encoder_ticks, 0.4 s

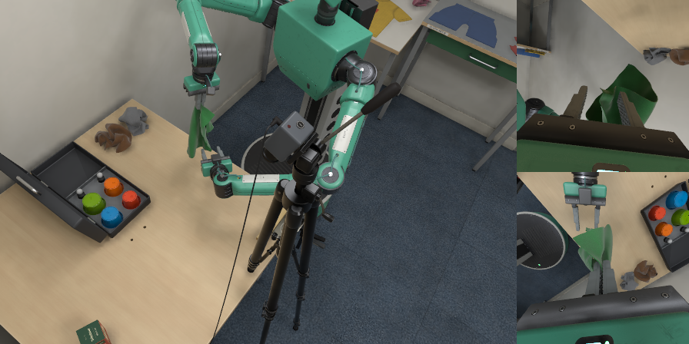R joints 114 16 -100 85 -73 88 -13, 617 -17 409, 9 -3 -100, 98 -17 10, 3. L joints 64 31 -80 73 -32 69 -96, 598 28 181, -37 -89 -25, 92 -39 0, 51. Torso joints 620. Base. Camera 1176 810 1418, -44 -39 -81, -76 64 11
3345,2235,911,3018,1221,3054,1895,3,2776,2403,1137,2878,1681,2837,960,51,620,0,0,2048

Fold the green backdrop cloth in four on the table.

3345,2235,911,3018,1221,3054,1894,5,2773,2400,1137,2881,1679,2830,961,51,620,0,0,2048
